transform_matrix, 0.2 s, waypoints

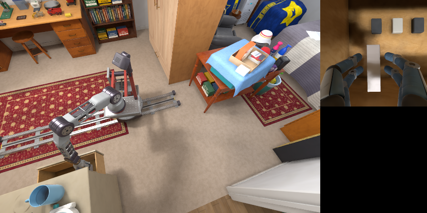R 815 -368 480, 33 6 -94, 18 -98 0, 51, tips 18 -34 146, 18 33 146, -18 34 147, -18 -34 147. Base. Camera 1029 290 1905, -48 10 -87, 16 99 2
matrix: 0.928 0.176 0.328 0.815 0.167 -0.984 0.056 -0.368 0.333 0.003 -0.943 0.480; gripper: 0.051; thumb: 0.018 -0.034 0.146; index: 0.018 0.033 0.146; middle: -0.018 0.034 0.147; ring: -0.018 -0.034 0.147
base: 0.000 0.000 0.000

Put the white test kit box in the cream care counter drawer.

matrix: 0.928 0.175 0.329 0.809 0.167 -0.985 0.054 -0.369 0.334 0.005 -0.943 0.565; gripper: 0.052; index: 0.018 0.034 0.146
